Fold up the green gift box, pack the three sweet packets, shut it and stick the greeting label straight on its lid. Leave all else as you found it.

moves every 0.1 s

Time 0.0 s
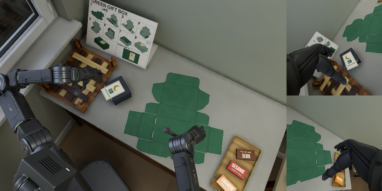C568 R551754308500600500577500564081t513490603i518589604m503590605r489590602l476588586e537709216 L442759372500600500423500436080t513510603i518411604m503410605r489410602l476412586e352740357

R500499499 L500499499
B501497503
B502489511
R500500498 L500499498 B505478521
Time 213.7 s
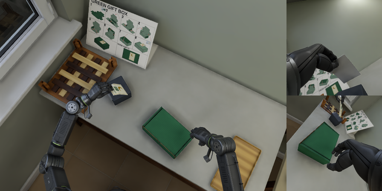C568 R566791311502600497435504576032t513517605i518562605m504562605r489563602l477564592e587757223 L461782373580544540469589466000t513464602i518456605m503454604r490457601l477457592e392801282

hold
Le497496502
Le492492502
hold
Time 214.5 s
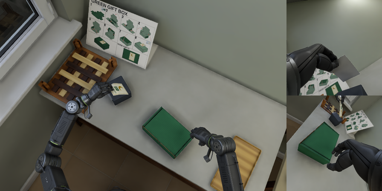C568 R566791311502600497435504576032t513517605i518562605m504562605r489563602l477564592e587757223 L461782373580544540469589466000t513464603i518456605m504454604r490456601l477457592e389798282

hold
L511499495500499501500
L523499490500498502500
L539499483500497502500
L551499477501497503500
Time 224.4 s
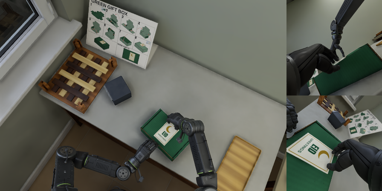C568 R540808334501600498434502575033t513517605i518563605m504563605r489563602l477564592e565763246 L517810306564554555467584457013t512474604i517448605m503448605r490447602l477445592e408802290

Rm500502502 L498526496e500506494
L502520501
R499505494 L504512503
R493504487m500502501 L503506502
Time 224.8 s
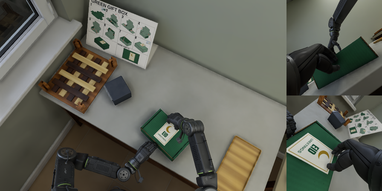C568 R540807334501600499434502575033t513517605i518562606m504563606r489563602l477564592e566763246 L517817306564554555467584457013t512474604i517448605m503448605r490447602l477445592e408804288

R486504479m500501501
R480504475
R477504473i499500500 Li500498501m500498501
R476505473i500503500m503497500 Lm500496502
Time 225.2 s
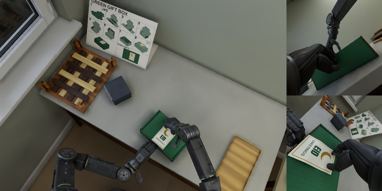C568 R536808328503600499435502576032t513517605i517558605m501565606r489563602l477564592e571764241 L517817305564553556467584457011t512474604i517449605m503450604r490447602l477445592e408804288

R475505474m502497500 Lm500496502
R477505475m502499501e510498491 Lm500497501
R477504475m501500501e509497492 Li501498500m500497501
R477505475i500501500m501501501e508499492
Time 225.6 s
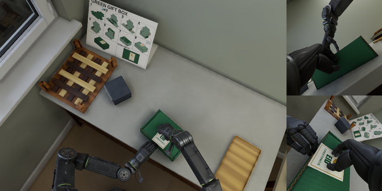C568 R528808321502600499434503575031t513517605i517561605m504560605r489563602l477564592e575764238 L517818306564554555467584457013t512474605i517448605m503448605r490447602l477445592e408804288

R481504478m500502501 Lm500497501
R488504486m500503501
R493504492i501502501
Lm500496502
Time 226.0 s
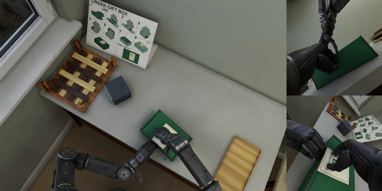C568 R523808316502600498434502575031t513517605i517560605m504561606r489563602l477564592e576764236 L517818306564554555467584457013t512474604i518447605m504448605r490447602l477445592e408804288

Li500499501
Ri502503501m500502500
L500500500
Rm500501500 L498500498i499499500
Rm500499500 L494499497t500502500i499496500m500494501r500498500l500498500
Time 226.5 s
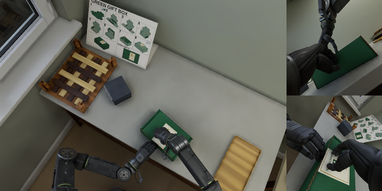C568 R523808316501600498434502575032t513517605i518560605m504563606r489563602l477564592e576764236 L517818306564554555467584457014t512474604i518447606m504447606r490447602l477445592e408804288

Ri501504501 L487493501t500508500i500492500m499487500r500492500l500493500
L480486507501500501500t500513500i500488500m500485499r500491500l500490500
L475479516504504505500m500492499r500490500l500490500
Ri501504500 L473477521508507509500m500498500
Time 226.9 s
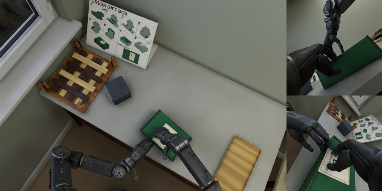C568 R523808316501600498434502575032t513517605i518561605m504562606r489563602l477564592e576764236 L511814308563554555464584459039t512486605i517435606m503433605r490436602l477434592e402800289

L476478523512510513500
L480481522514512515500m500501500
Ri500505501 L484483520515512515500
L485485519515512515500
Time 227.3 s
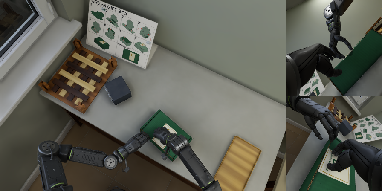C568 R523808316501600498434502575032t513517605i518561605m504562605r489563602l477564592e576764236 L504807315561556556446581478040t512487604i517434606m503434606r490434602l477432592e392787293

Rm499500500 L486486518515512515500
L486486518515512515500
L487486518515512515500
L487487519514512515500
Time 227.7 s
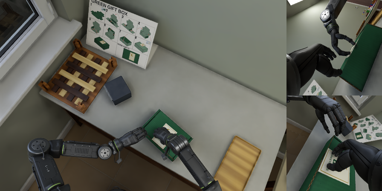C568 R523808316501600498434502575032t513517605i518561605m503562605r489563602l477564592e576764236 L499803321559557557431572499040t512487604i517434606m503434605r490434602l477432592e385777294

L489487520514512516500
Ri501506502 L491488521513513516500
Rm500499500 L496488524512514516500
Rm501500500 L501488527509515516500
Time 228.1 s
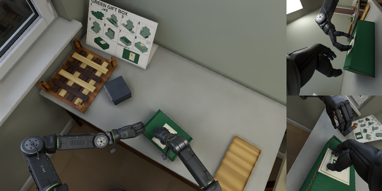C568 R523808316501600498434502575032t513517605i518561605m503562605r489563602l477564592e576764236 L497800328557559557422560517040t512487604i517434606m503434605r490434602l477432592e382768294

L511490532505516516500
L519491536500517516500
L526493539497517516500e542478528
Ri501507501 L529494541494516516500e549487527
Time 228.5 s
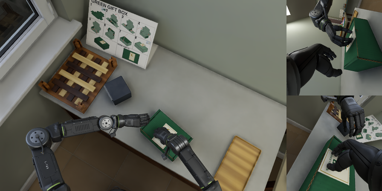C568 R523808316501600498434502575032t513517605i518561606m504562605r489563602l477564592e576764236 L503797340556569546417543536040t512487604i517434606m503434605r490434602l477432592e391759302

Ri500507500 L531496541493516517500
L533496540493516517500
Ri500508500 L536497537493516517500
L540497532494515517500
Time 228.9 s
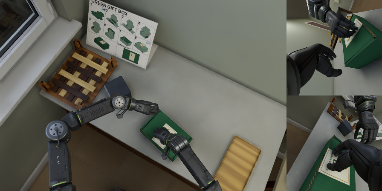C568 R523808316501600498434503575032t513517605i517561605m504562605r489563602l477564592e576764236 L512797352550580532418532547040t512487604i517434606m503434605r490434602l477432592e411758310

Ri501508501 L547502517497513518500
L555507501501511518500
Rm499500500 L561512486505508518500
L563516476507506517500
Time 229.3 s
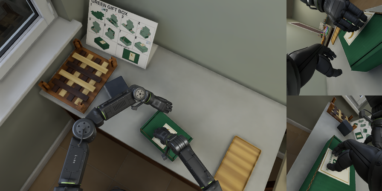C568 R523808316501600498434503575032t513517605i518561605m503562605r489563602l477564592e576764236 L531800354535590524420515559040t512487604i517434606m503434605r490434602l477432592e439755312

Ri500508502 L559524471507504515500
L551532470506503513500
L536536475505502508500
R500505499 L521533481
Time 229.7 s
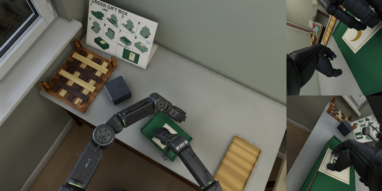C568 R523808315501600498434502575032t513517605i518562606m503562605r489563602l477564592e577763236 L546809346523593529422500562040t512487604i517434606m503434605r490434602l477432592e459757306

L506523487
L497513490e494502503
L495506494500500500500
Ri501507501 L496502496
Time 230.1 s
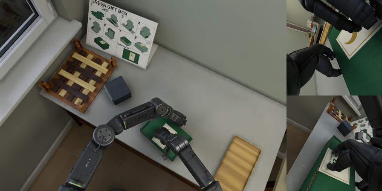C568 R523808315501600498434502575032t513517605i518562606m503562605r489563602l477564592e577763236 L546814343523593530422499562040t512487604i517434606m503434605r490434602l477432592e459759306

R501505501
R502505503499501499500i501506500
R503505505i500506500
R504505506499502499500
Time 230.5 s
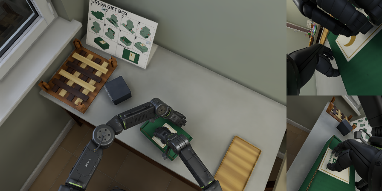C568 R524808317501600498434502575033t513517605i519564605m503562605r489563602l477564592e576763236 L546814343523593530422499562040t512487604i517434606m503434605r490434602l477432592e459758307

R504505505
R504505505499502498500i499503501
R504505505i499502501 Lt501500500
R504505505500502498500i498501501
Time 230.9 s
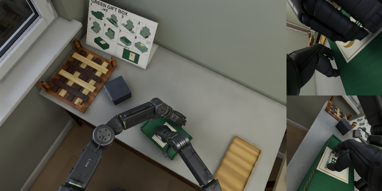C568 R524808318501600498435503576034t513517605i519565606m503562605r489563602l477564592e575763237 L546814343523593530422499562040t512487604i517434606m503434605r490434602l477432592e459758307

R504505504i498500500 Lt502500500
Ri498500500 Li501501499
Ri498500500
Ri499499500
Ri499499500 Lt502500500i501499500
hold
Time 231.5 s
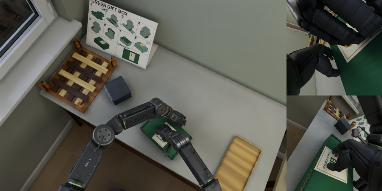C568 R525808320501600498436502577033t513517605i518564605m503562605r489563602l477564592e575763238 L546814343523593530422499562039t512487604i518435605m503434605r490434602l477432592e459758306

R502501499i499498500
R502496498
R499493496498500500500i499497500 Li500499501
R494493491496500502500 Lt502501500
R488494485494500505500i501499500
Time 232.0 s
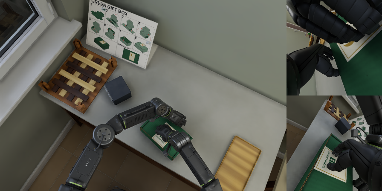C568 R525807319501600497436503577032t513517605i517562605m503562605r489563602l477564592e575763238 L546814343523593529422499562040t513487604i518434605m503434605r490434602l477432592e459758307

R482497478492500507500i501500500
R482501478492500507500
R486508483494500505500 Lt500500501
R493510491497500503500
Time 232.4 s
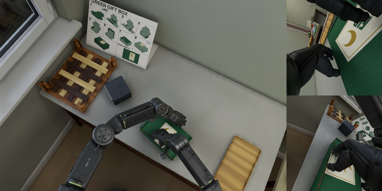C568 R520807312494599488436505577032t513517605i517561605m503562605r489563602l477564592e576764237 L546814343523593530422499562041t514487605i518434606m503434605r490434602l477432592e459758307

R499509498 Lt499500500
R503507502m501501501
R505507503i500501500
R506507503m500502502
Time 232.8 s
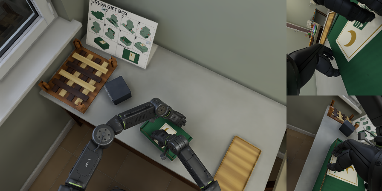C568 R519808312492599488436504577030t513517605i518560605m504560604r489563602l477564592e576765236 L546814343523593530422499562041t513487605i518434606m503434605r490434602l477432592e459758307

R507507503m500503502
R507507503i500502501m499504503 Li500501500
R507507502m499505503
R506507502i499502501 Li500501499
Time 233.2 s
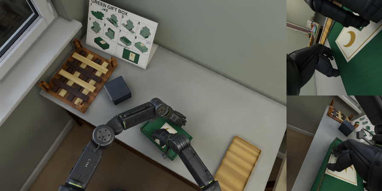C568 R521808313492599489436504576030t513517605i518561605m504559604r489563602l477564592e576765236 L546814343523593530422499562040t513487605i518434606m503434605r490434602l477432592e459758306

R506507503m499506503
R507508503i499502500
R507508503m498507503
R506508502 Lt500499500
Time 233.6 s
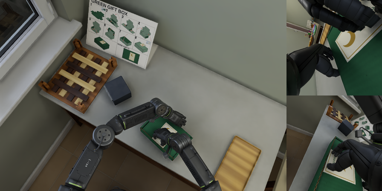C568 R522808314492599489436503576031t513517605i518562605m504559604r489563602l477564592e575766237 L546814343523593530422499562040t512487605i518435605m503434605r490434602l477432592e459758306

hold
Rm498508503
Li500499501
Lt501500500
Rm498509504
R502507500
R502501500i499500500 Lt501501500
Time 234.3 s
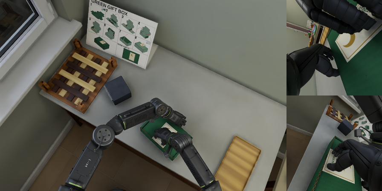C568 R523808314492599489436503576032t513517605i517563605m503560604r489563602l477564592e575766237 L546814343523593530422499562040t512486605i517434606m503434605r490434602l477432592e459758306

R502495500i500499500m498510504
R500494498502501497500
R496495496506500494500
R493496493511500490500m500504501e508490494 Lt501500500i501501500
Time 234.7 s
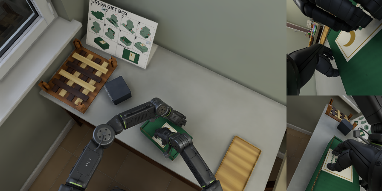C568 R523807314495599491436504577036t513517605i517562605m502569608r489563602l477564592e576764236 L546814343523593529422499562041t513487605i517434606m503434605r490434602l477432592e459758307

R491496490515499487500m501498499 Li500501500
R490497489518499485500m502493498
R490498489519499485500m501493497
R490499489519499485500
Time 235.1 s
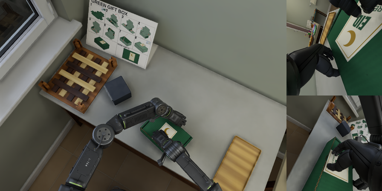C568 R521806312508599506436501577034t513517605i517562605m503565607r489563602l477564592e579761234 L546814343523593530422499562040t513487605i518435606m503434605r490434602l477432592e458758307

R489501489518499486500m500498499
R491506491515499489500
R493511494511499492500
R497511498
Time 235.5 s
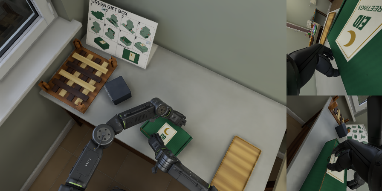C568 R519807310523594526435495576032t513517605i517562605m503562605r489563602l477564592e580763232 L546814343523593530422500562040t513487605i517435606m503434605r490434602l477432592e458759307

R501508501
R503505502
R505505504 Lt499500500
R506505505
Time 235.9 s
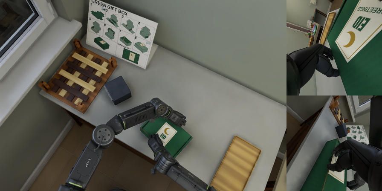C568 R519808310525592529434494575032t512517604i517562605m503562605r489563602l477564592e580764232 L546814343523593530422499562040t512487604i517435606m503434605r490434602l477432592e459759307

R507505505 Lt501500500
R507506505 Li501499499
R507507505
hold
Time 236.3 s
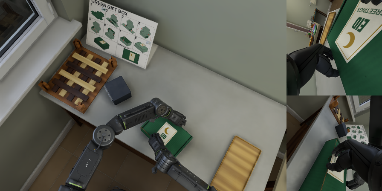C568 R520808311525593528435495575032t515517604i518562605m503562605r489563602l477564592e580764232 L546814343523593530422499562040t511487604i517436605m503434605r490434602l477432592e459759306

Rt497500500 Lt503500500i502498500
hold
R505508503t495500501 Lt504500500
Rt497502500i500498500m500499500
Rt497507499i500496499m500498499 Li503498501
R503506501t497509498i500495499m500497499 Lt504501501
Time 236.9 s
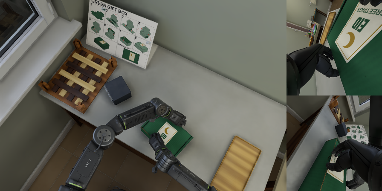C568 R520808311525593528435495575032t516517604i518561605m503561605r489563602l477564592e580764232 L546814343523593530421499562039t511486604i517435605m503434605r490434602l477432592e459759306

R500501498t497509499
R498496497m500499500 L500499500t505501500
R498491497t498505500e501493500 L502497502
R499489499500500501500t499499501i500503501m500503501r500502501l500502500 L502490506t501494500i499506500m500505500r500505500l500503500
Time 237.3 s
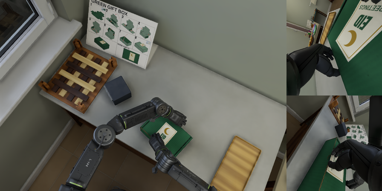C568 R520807311525593528435495576021t514525603i518557604m503559604r489563602l477564592e580763232 L547814343523593529422500562041t515487605i520433606m503434605r490434602l477432592e460759306

R501491501498499502500t499484503i500513502m500514502r500512502l499510500 L500479510t498495500i498506500
R503494504496499503500t499472502i500524502m500523502r500521501l499519497 L489470517499499498500t497495500i498506500m500505500r500505500
R505497506495498503500t500471499i500525500m500525500r501520500l500520494 L473466524497498494500t498499500m500501500r500503500l500504500
R505498507495498503500t500480497m500517499r500516498 L456468530495497490500t500487497i500508498m500504499l500504500
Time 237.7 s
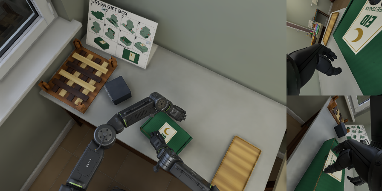C568 R521805312522594525434495575069t513499606i518581607m503581607r489582604l476582589e580761232 L545806348524593529421502562030t513482605i517440606m503439605r490440602l477436592e459756307

R505498507495498503500i500509497r500508498l500506497 L444473532494496486500t500498500i500501500m500502500l500499500e443498517
R505498506495499504500i500505498m500503499 L437479527494495483500t500494499i500504499m500503499l500501500e432503517
R505498506495499504500 L435483518495492482500t499504501i500497500m500500501
R506498506495499504500 L439489503498490481500i500498500m500499500
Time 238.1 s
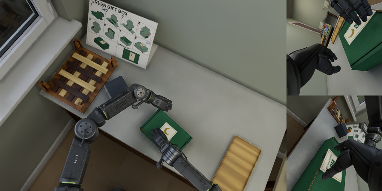C568 R522805314518596520433497574081t513490603i518585605m503589605r489590602l476588586e580760233 L526798358539589525420519557021t513476604i517444605m503442605r490441602l477438592e437756312

R506498506495498503500 L447494485501487481500m500499500
R506498506495498503500 L455498470504485482500t500502500
R506498506495498503500 L460500460506484483500
R506498505495498504500 L464501456507483483500e428505476
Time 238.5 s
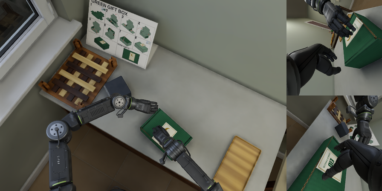C568 R524804316514598515431499573081t513490603i518585605m503589605r489590602l476588586e579759234 L511797352551579535417534544026t512480604i517442605m503441605r490441602l477439592e408760309

R506499505496499504500 L466502455507483483500
R506500505496499503500 L469504455506483483500
R506500505496499503500 L472504456504483483500
R506500505496498503500 L480504459501483483500
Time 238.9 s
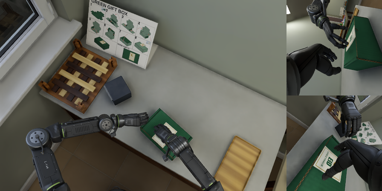C568 R526804318510599510430500572081t513490603i518585605m503589605r489590602l476588586e578760235 L500798338556565552417547531026t512480604i517442605m503441605r490441602l477439592e389761300

R506500505496498503500 L489505463496484483500
R506501505496498503500 L499507467492485483500
R506501505495499502500 L506508472489486483500
R506501505496499502500 L512509475487487484500
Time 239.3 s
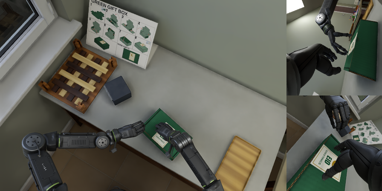C568 R527805320507600505429501570081t513490603i518585605m503589605r489590602l476588586e576760237 L498800329557558558423561515026t512480604i517442605m503441605r490441602l477439592e385765297

R506500505496499503500 L514509477486488484500e515526504
R506501505496499503500e493499508 L516509477485488484500
R507500505496499503500e492501509 L516509478485488484500
R506501504496499502500e493499507 L516509478485488484500
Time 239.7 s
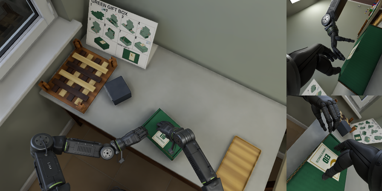C568 R529805322504600500428503569081t513490603i518585605m503589605r489590602l476588586e574760239 L502803321560557557434575494026t512480604i517442605m503441605r490441602l477439592e390773298

R503504502 L516510478485488485500
R501507500 L518510478485488485500
R501508499 L522509478485488484500
R500508498 L525508481487490486500
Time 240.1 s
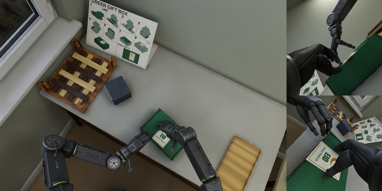C568 R530807323502600497427504569081t513490603i518585605m503589605r489590602l476588586e573761240 L509806314562555555453583470026t512480604i517442605m503441605r490441602l477439592e399784299

R500508499 L529505486491493491500
R500507499 L525503491495496495500
hold
hold
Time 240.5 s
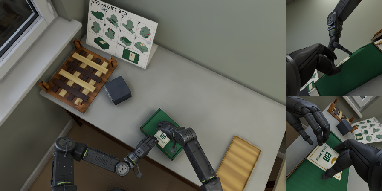C568 R530808323502600499427502569081t513490603i518585605m503589604r489590602l476588586e573762240 L517807310564554555463584461026t512480604i517442605m503441605r490441602l477439592e409791299

L502500500
hold
Rm501501502
hold
L502500503
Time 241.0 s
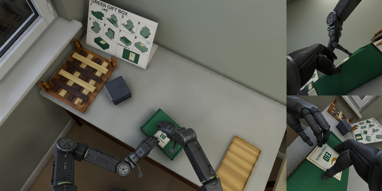C568 R530808323501600499427501569081t513490603i518585605m503589605r489590602l476588586e573763240 L518808310564554555463584460026t512480604i517442605m503441605r490441602l477439592e409791299

L503500505
Rm500501501 L504500506
L504500505
L504500504
